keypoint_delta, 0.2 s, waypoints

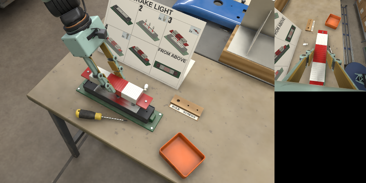R -63 760 549, 43 87 -24, -50 1 -86, 54. Camera 890, 2 83 55, 100 -3 0

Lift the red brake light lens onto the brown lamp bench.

R481503539499500495504500504
